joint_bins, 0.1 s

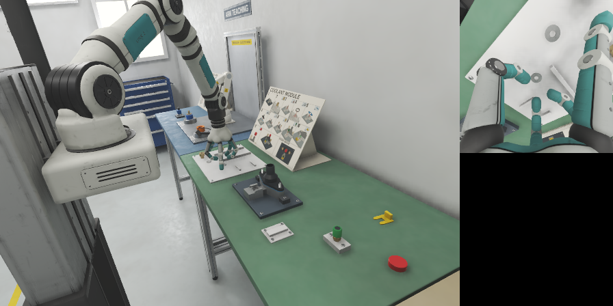R joints -47 55 95 0 30 49, 439 401 33, 0 0 -100, 100 -4 0, 39, tips 0 -29 133, 109 -36 133, 16 22 132, -16 22 133, -113 -37 129. Torso joints 831. Base. Camera 161 -628 515, 27 88 -40, 94 -33 -11

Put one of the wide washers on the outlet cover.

128 128 128 128 128 128 53 128 128 128 128 128 128 128 128 128 128 128 128 128 128 129 128 128 128 128
